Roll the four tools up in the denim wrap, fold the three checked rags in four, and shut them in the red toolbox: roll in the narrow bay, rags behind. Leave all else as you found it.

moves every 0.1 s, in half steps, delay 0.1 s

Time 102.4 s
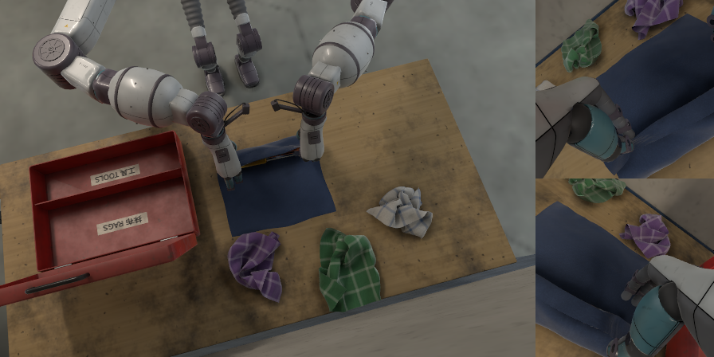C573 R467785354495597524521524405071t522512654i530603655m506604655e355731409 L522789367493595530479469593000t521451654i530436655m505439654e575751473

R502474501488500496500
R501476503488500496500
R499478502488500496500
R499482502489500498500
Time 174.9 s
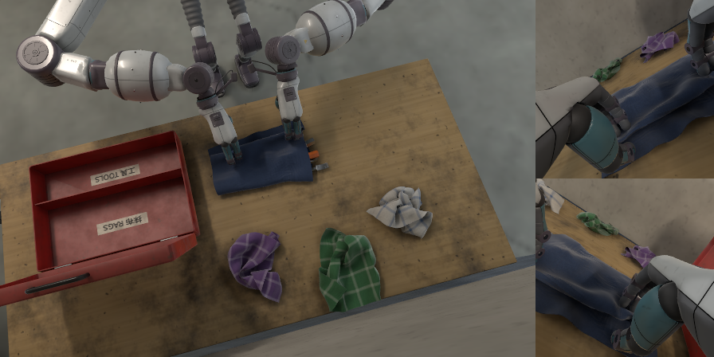C573 R466797371512597480529477407041t521526654i530588655m506588654e335744418 L510800387501597477471523593022t522459651i530416654m506418655e589770499

R495512514511500505500t500495500 L496508512514500505500
R496510512509500504500t500507499i500497499m500499499 L496508509512500504500
R498508511508500503500t501515498i500493499m500497499 L497508508509500501500
R498504506506500502500t501519497i500490498m500495499 L498508506507500500500
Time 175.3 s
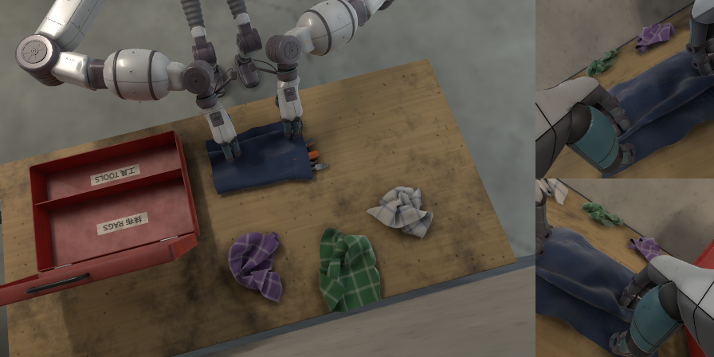C573 R465798374509599488529486405043t521523653i530587654m506588654e335743418 L509800390498599485470513595023t522461652i530416654m506418655e589768498

R499502504 L499508504504500501500
Rt500506499m500497500
Rt500499501i500500501
Rt499496501
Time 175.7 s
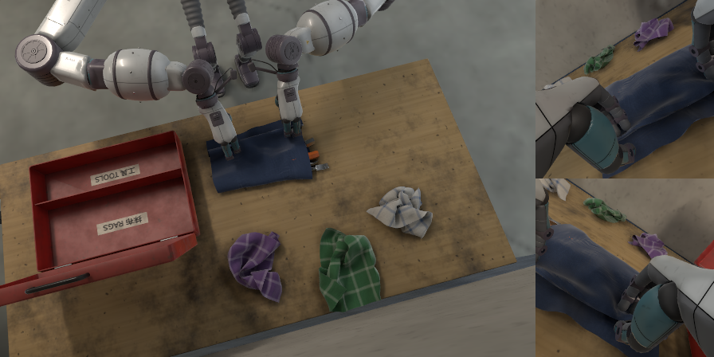C573 R464799375508599491530489405019t522541651i530578653m506583653e335743417 L509800390498599489470510595023t523461652i530416654m506418655e589768497

Rt499496501i500501501
Rm500498501
Rt500497501m500499501
Ri500501501
Rm500499500
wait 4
R501502498t500506499i500495499m500497500 L500506500t499499500i500505499m500503499
R502504497t501517496i500488496m500494498 L498506499t500489497i500511497m500506497
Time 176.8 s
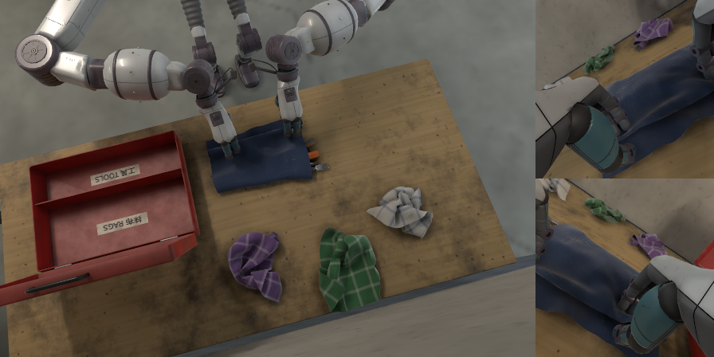C573 R464799375508599491530489405025t522535653i530580655m506580654e335743417 L509800390498599489470510595023t523461652i530416654m506418655e589768497

R501506496t503527492i500482494m500491497 L499506497t501479493i500517495m500510496
R501506496t503526491i499483494m500491497 L501504496t502477492i500516495m500509497
R501506496m500493498 Lt502484494i500511497m500507498
R502504497t502517493i499487496m500495499 L499500497t502487495i499510497m500505499
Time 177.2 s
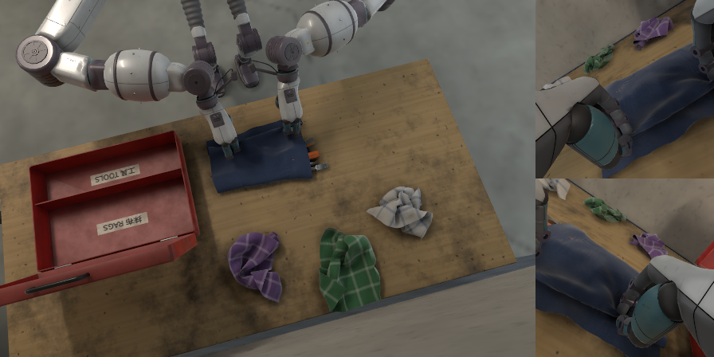C573 R464799375508599491530489405000t523551649i530570652m506572652e336743417 L509801390498599489470510595000t523447648i530429651m506426651e588768497

R502504497t502518493i500486495m500496499 L501504496t502487495i499511497m500504500
R501506496t503519492i500485495m500495499 Lt502486495i499513496m500504500
Rt503520492i500484494 L502506497t502485494i500514495m500504499
R499506497i500483494m501495499 L502506497t502483494i500515495m500505499
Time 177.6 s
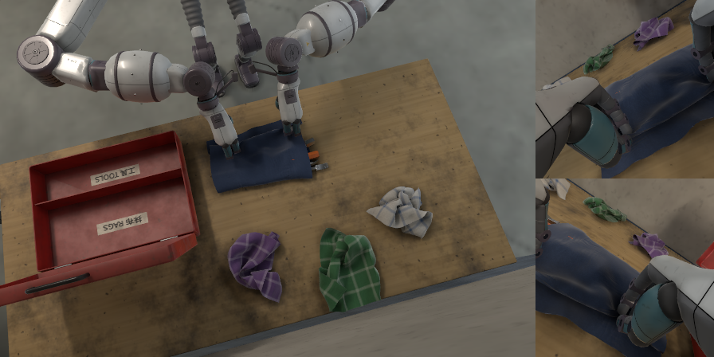C573 R465800374508599491530489405000t522551650i529570653m506568651e336743417 L509801389498599489470510595000t523446648i529428652m506431651e588768497

R501506496t503521492
Rt502522491i499482493 L501506496t502483493i499516494
R501506496i499482493m500495498 Lt502482493i499518494m501505499
Rt502523490 Lt502482492
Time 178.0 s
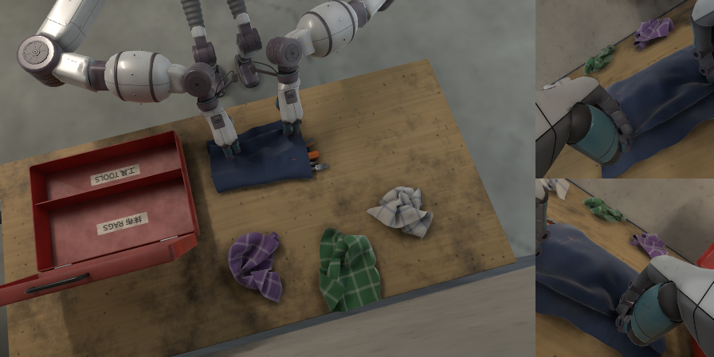C573 R465800374508599491530489405000t522551651i529570653m506566652e336743417 L510801389498599488470511595000t522445649i530428653m506433652e588768496

hold
Ri499481492 Lt502480492i499519493m500506498
L501506498
Lt502479491
Li500520492m500507497
Lt503478490
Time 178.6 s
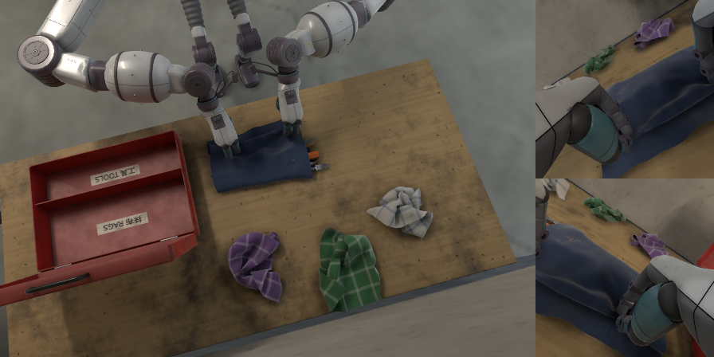C573 R465800373508599491530489405000t522550651i530569654m506565651e336743417 L510800388498599488470511595000t522446650i529429654m506434653e588768496

Li499520492
hold
hold
R499502497 L499504497
R501498496 L501498496
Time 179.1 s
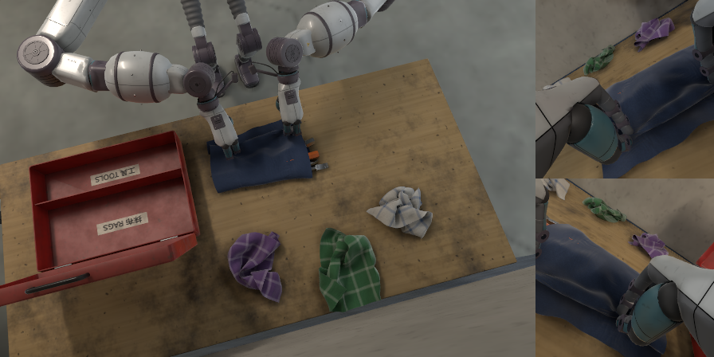C573 R465800373508599491530489405000t522550651i530569654m506565651e336743417 L510800388498599488470511595000t522446650i530429654m505435652e588768496

R502488494502500501500t503524490m500495498 L502488494
R502476494 L504478491502500501500i499520492
R501466491 L504466488
R501462491 L505462486
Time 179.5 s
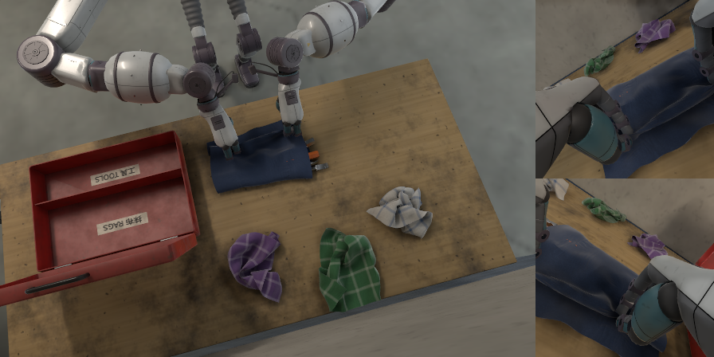C573 R465797372508599492530490405000t522551651i530569654m506564651e337741417 L510797387497599489470510595000t522446650i530429654m505436652e588767495

R501462491502500501500t503524490i499480492 L503460485
R502462489 L504462483503500499500
R502462487502500501500 L504462483e495474482
R503464485503500499500t503525489m501495498 L505464482e497474483
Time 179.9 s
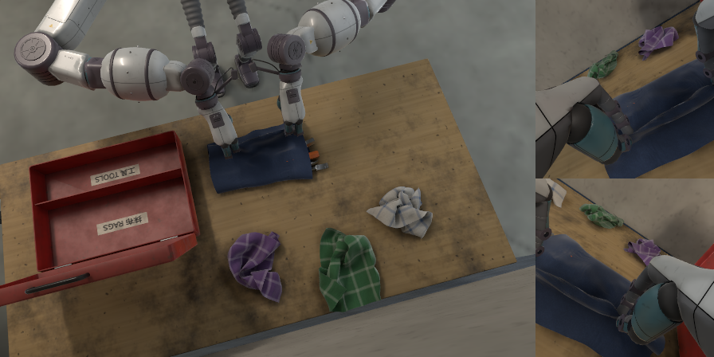C573 R466789370507599492530491405000t522550651i528569654m506564651e338738416 L511789384497599490470509595000t522446650i530429654m505436652e587763491

R505466482 L508466478
R507470476 L508470474502500501500
R509472472502500501500i501479491 L510472471
R509474470 L512474469
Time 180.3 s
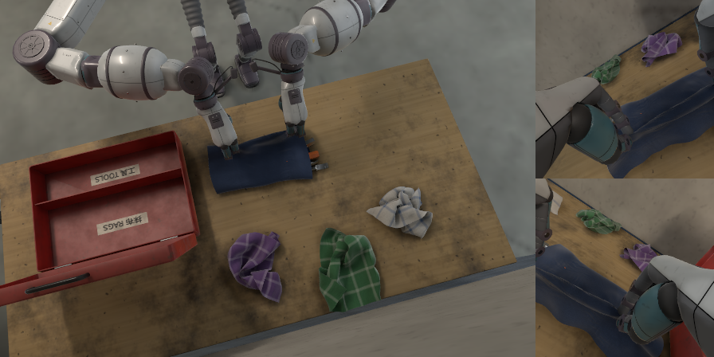C573 R467783367508600494530492405000t521550651i528569654m506564652e339735415 L512783380497600491471508595000t522446650i530429654m505436652e586760489

R510474468 L509474470503500499500
R508472467500500500500i502479492 L509472470
R509472470e513480495 L510472468
R509472470502500501500 L510476468
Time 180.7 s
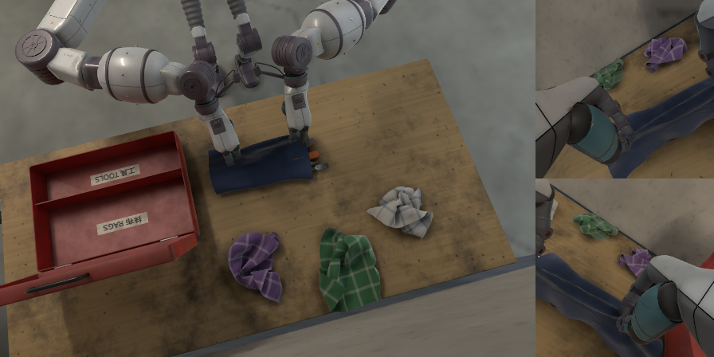C573 R469777360507600495530493405000t522550651i528569654m506564652e343732413 L514777373497600493470506595000t522446650i530429654m505436652e583756484

R510474468t503526489i500479491 L510474468500500500500
R510476468m500495498 L510476468502500501500
R510476468501500498500 L511476466
R510478468t502527488 L510478468e488478479
